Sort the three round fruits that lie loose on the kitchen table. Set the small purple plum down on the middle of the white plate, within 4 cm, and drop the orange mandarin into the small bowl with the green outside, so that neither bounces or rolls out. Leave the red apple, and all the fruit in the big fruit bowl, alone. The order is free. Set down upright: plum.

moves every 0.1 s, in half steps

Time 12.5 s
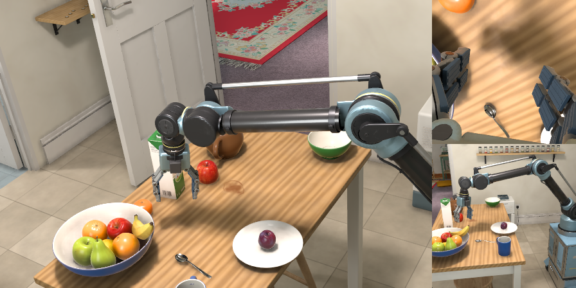C532 R441766615488599503599511512094

R407502551499538508500
R409504552501538508500
R419508545501538508500
R434510538501538510500
R455512525501536510500
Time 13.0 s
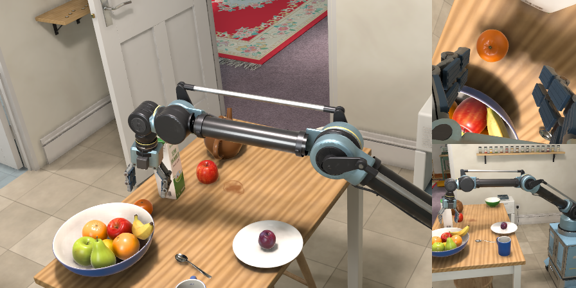C532 R417768628484598507595517473094

R474512515501534508500
R491506505501522506500
R498502500
hold
R500498500500500500500
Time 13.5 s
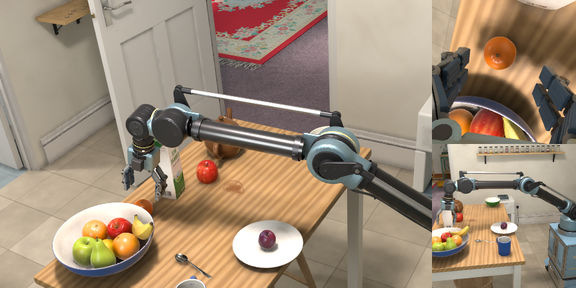C532 R415770630482598510590520461094

hold
hold
R498506502
R492520505
R487536510
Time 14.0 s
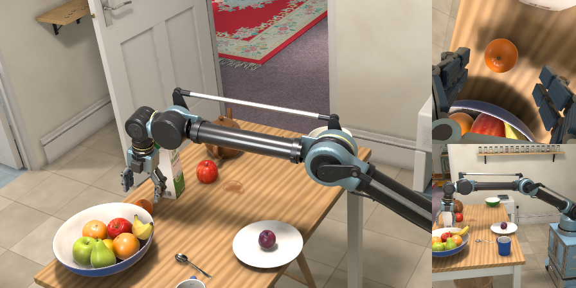C532 R413773631483598510590520461094

R485546510
R487552508
R491548505
R494540505
R496532502
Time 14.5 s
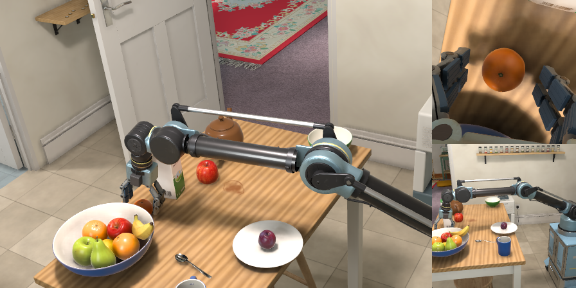C532 R410786633483598510590520461094

R496520500
R498510500
R500502500
hold
hold
